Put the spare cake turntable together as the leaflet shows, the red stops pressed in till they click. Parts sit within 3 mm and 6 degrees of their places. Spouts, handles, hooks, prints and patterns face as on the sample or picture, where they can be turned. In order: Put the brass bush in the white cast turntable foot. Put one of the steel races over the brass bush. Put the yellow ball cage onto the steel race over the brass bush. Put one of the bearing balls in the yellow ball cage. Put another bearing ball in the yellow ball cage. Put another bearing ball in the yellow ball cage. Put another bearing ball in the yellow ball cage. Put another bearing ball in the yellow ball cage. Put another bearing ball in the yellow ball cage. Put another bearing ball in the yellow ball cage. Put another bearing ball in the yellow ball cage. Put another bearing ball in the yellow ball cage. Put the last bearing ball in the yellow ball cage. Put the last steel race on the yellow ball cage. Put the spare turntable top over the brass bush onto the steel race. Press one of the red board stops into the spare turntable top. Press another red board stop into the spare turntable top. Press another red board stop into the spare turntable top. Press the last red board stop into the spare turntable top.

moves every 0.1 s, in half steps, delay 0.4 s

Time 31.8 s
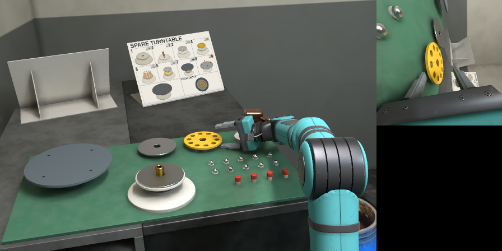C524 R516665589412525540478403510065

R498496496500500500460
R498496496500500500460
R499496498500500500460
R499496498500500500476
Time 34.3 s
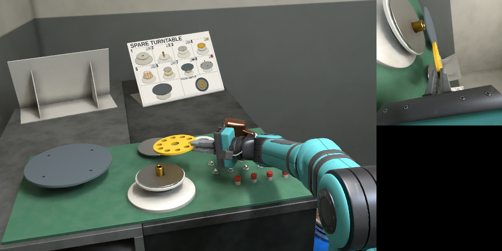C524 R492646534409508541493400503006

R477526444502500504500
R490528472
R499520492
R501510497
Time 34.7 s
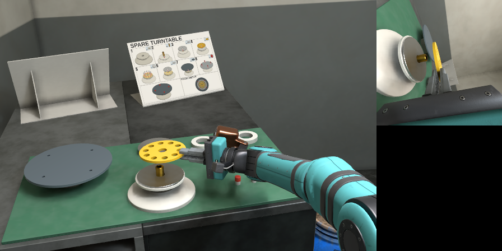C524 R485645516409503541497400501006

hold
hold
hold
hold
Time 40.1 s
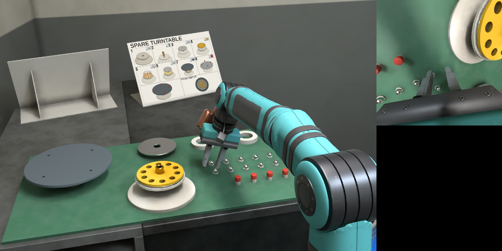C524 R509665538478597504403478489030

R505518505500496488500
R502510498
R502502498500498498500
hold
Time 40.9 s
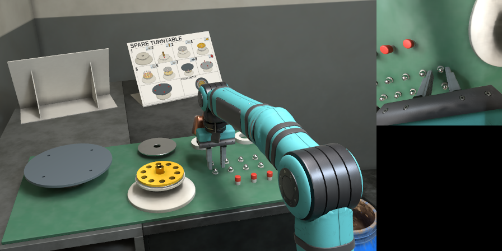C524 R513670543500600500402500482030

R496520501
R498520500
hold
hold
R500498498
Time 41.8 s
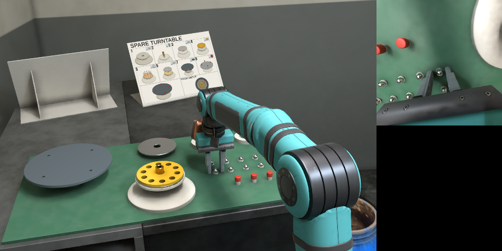C524 R512674544500600500402500482030

R500496498
R500486498
R498472498
R491448492
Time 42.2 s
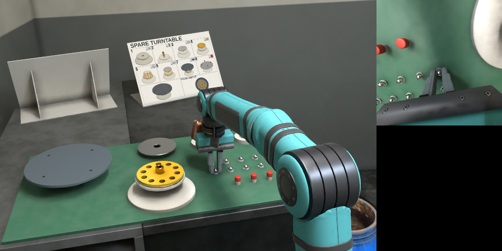C524 R512674544500600500402500482014

R480428486
R455420471
R431424457
R409438442
R400450436
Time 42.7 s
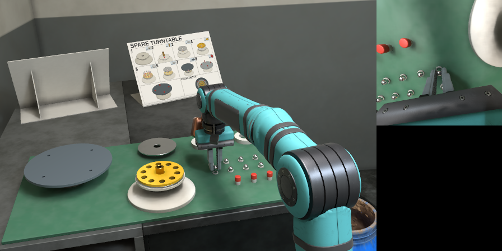C524 R511667543500600500402500482014

R394456433
R394460433
R394462433
R396462436
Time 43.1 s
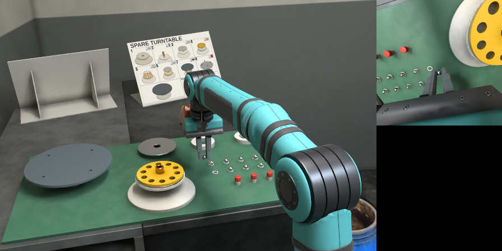C524 R497656535500600500402500482014

R396466436
R400474438
R413502445
R431528456
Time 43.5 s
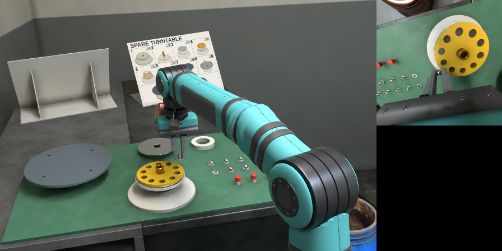C524 R481650525500600500402500482014

R458548472
R480552486
R497542495
R502528498
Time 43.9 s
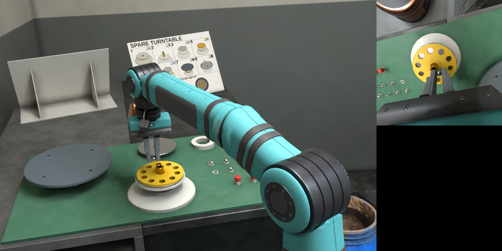C524 R464647515500600500402500482014

R504514499
hold
hold
hold
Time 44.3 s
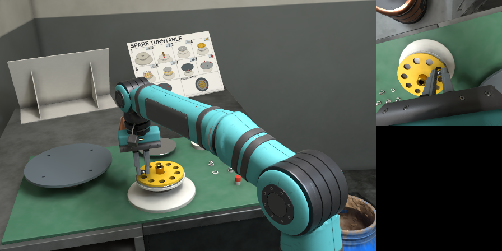C524 R459656512500600500402500482014

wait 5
R502496498500500500510
hold
hold
hold
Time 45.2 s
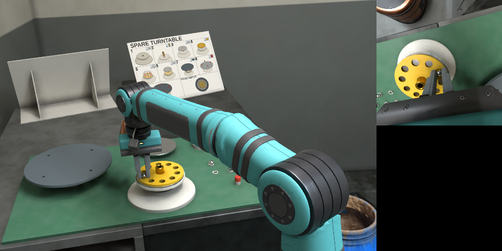C524 R460658512500600500402500482014

R502492498
R502480498
R509460504
R518436513
R541440532500500500506
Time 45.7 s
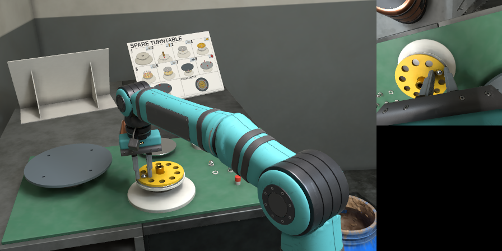C524 R460657512500600500402500482024

R567466557
R588500575
R598522585
R600530586
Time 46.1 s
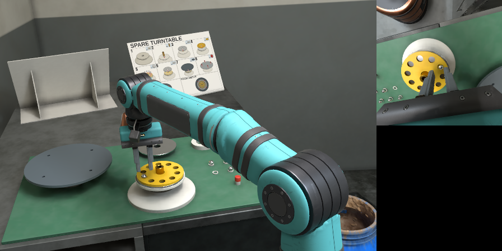C524 R462649515500600500402500482030

R598534585
R598536585
R598536585
R598536583
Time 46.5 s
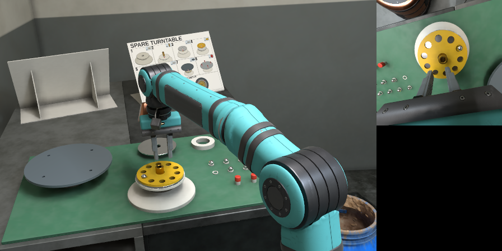C524 R480652530500600500402500482030

R595536583
R588542575
R575548565
R554550547
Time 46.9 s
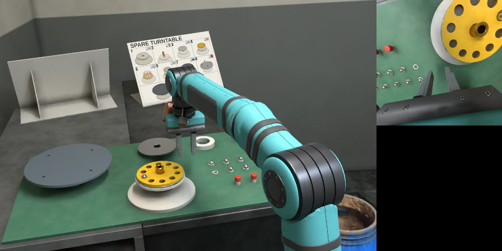C524 R495657544500600499402500482030

R530544526
R513530508
R502516500
hold
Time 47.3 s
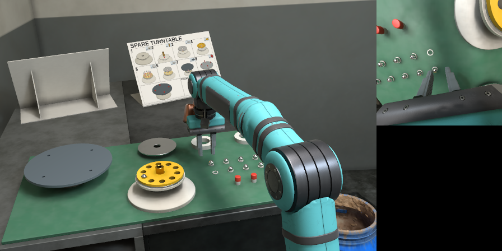C524 R508666556500600499402500482030

hold
hold
hold
hold
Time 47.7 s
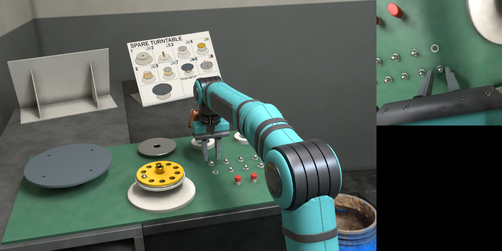C524 R510670557500600500402500482030

R498496498
hold
hold
R498498498
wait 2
R500504498
R500512498
R500518498
R500518498
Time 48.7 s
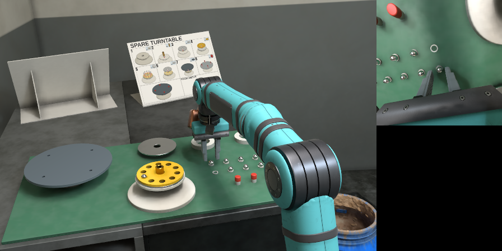C524 R509670557500600500402500482030

R500512498
hold
hold
R500498498500500500470
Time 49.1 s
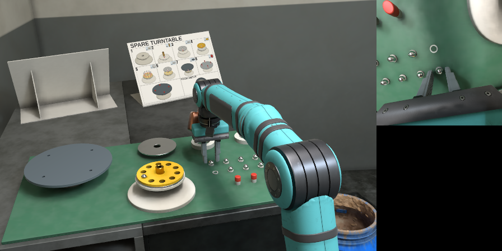C524 R509673557500600500402500482030

hold
hold
hold
R498496498
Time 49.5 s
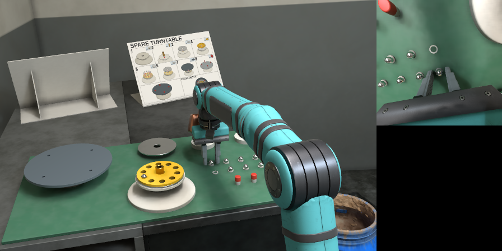C524 R509674557500600500402500482015

R498484498
R498468498
R495438493
R488414488
R463404469
R436414449
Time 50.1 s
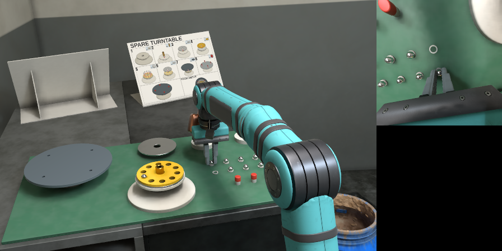C524 R509673557500600500402500482014

R409442432
R395466421
R390484416
R390490416
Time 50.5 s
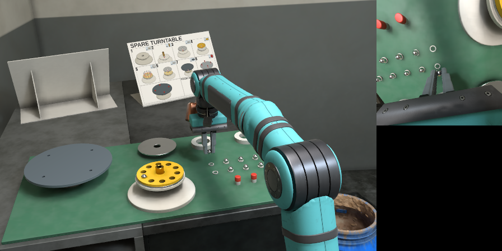C524 R506659554500600500402500482014

R390492416
R390492416
R393494419
R398498424
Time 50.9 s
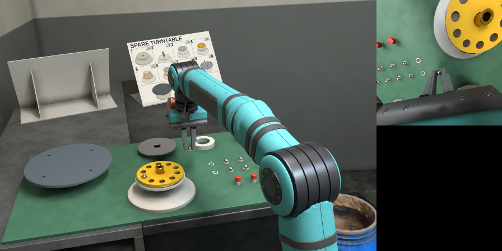C524 R488654541501600500402501482014

R418508438
R441518454
R468522474
R488520488
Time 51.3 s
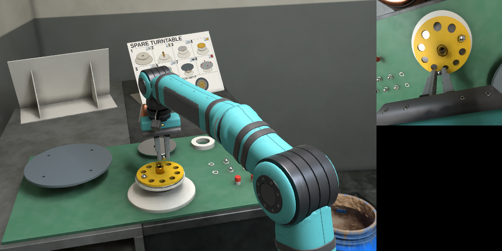C524 R468653527501600500402501482014

R499512496
hold
hold
hold
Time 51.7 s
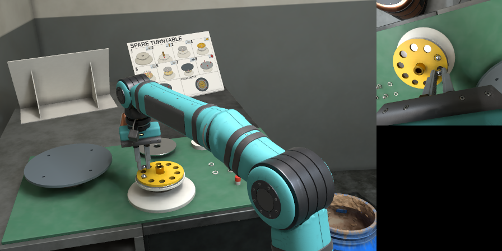C524 R458656520501600500402500482014

hold
hold
hold
R504498499
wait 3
R502496498500500500510
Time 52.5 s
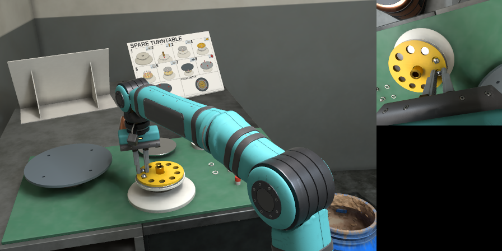C524 R458657520500600500402500482014

hold
hold
hold
R502496500
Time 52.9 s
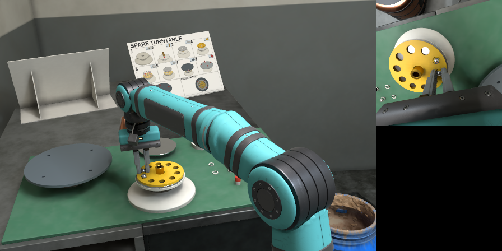C524 R459657520500600500402500482024

R502484500
R506470501
R518446503
R539434511502500500506
R573452526
R602484539
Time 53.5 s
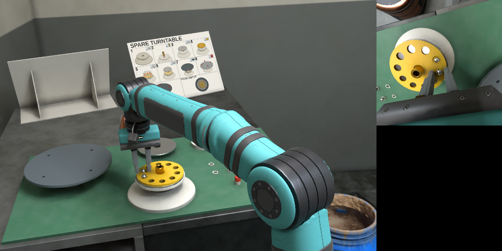C524 R459656520500600500402500482024

R623514548
R629528551
R627532548500500500500
R627534548
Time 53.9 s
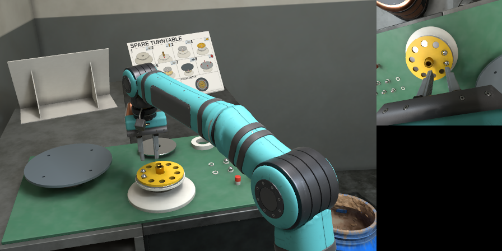C524 R471648525500600500402500482030

R627534548
R627534548
R623536547
R620538545
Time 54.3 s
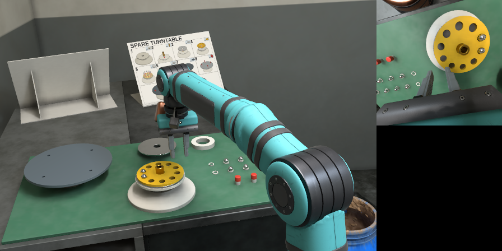C524 R490653533500600500402500482030

R606544540
R589550533
R557550521
R529540509
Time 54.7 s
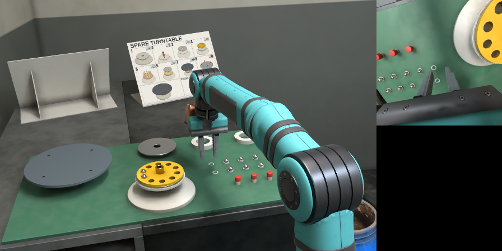C524 R512660541499600500402499482030

R510524502
hold
hold
R498498498
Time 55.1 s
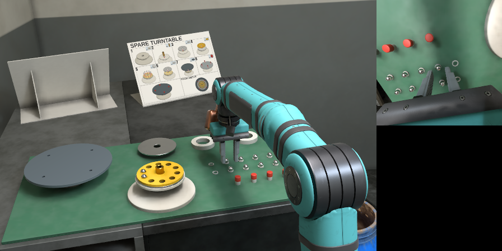C524 R524669546500600500402500482030

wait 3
R498498498
R496498497
hold
hold
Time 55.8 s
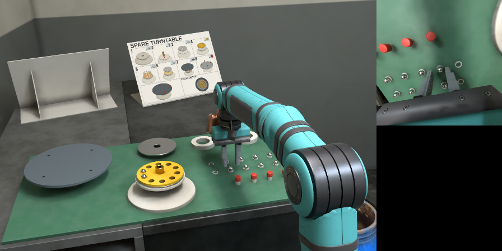C524 R524670546500600500402500482030

hold
R500504498
R500512498
R501518496
R499520496
hold
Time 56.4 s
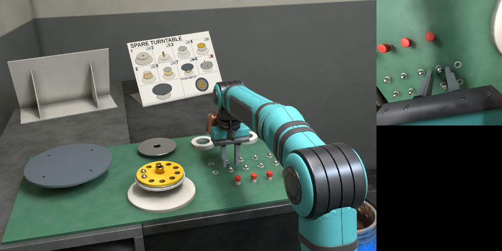C524 R524670546500600500402500482030

R498504498
hold
R500498498500500500470
hold
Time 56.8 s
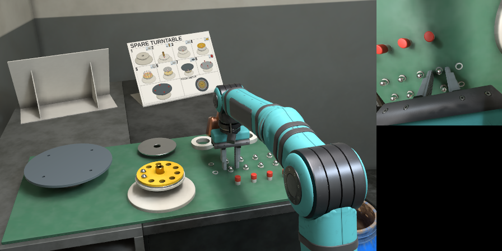C524 R524674546500600500402500482030

hold
hold
R500496498
R500486498
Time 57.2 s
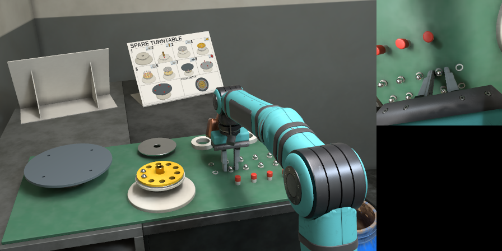C524 R524674546500600500402500482014

R498470498
R488444490
R473424481
R446420461
R421430445
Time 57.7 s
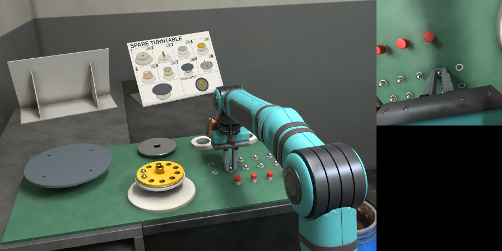C524 R524672546500600500402500482014

R401448433
R394460427
R392468427
R390470424
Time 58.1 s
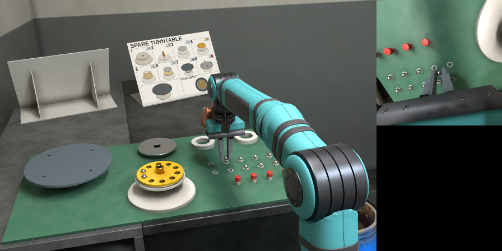C524 R514659539500600500402500482014

R390470424
R390470424
R392470425
R394474427
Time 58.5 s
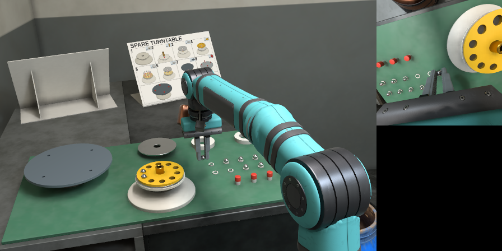C524 R497654528501600500402501482014

R399486430
R410504438
R437528456
R466546473
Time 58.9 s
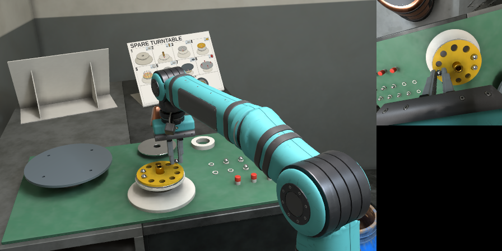C524 R478649516501600500402501482014

R490544490
R499532496
hold
hold
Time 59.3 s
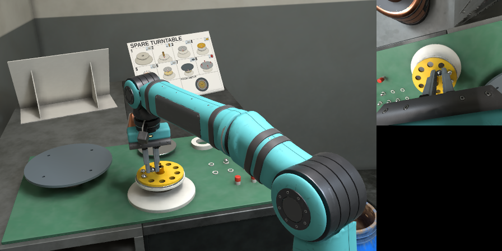C524 R466653507501600500402501482014

hold
hold
hold
hold
